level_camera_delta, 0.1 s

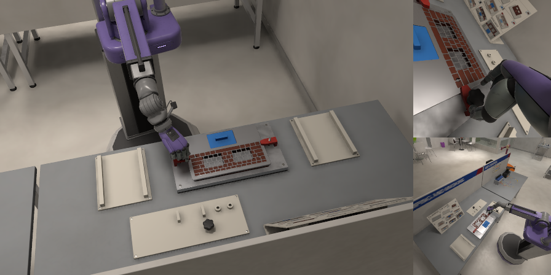R -145 1196 931, 0 100 0, 71 0 -70, 29, tips 15 13 122, 15 78 123, 6 36 86, -9 31 79, -18 32 70. Base. Camera 1283, -3 76 65, 100 4 0

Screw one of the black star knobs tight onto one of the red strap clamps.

R502500499500501500485t506508498i500500500m500500500r500500499l500500501 B500500500
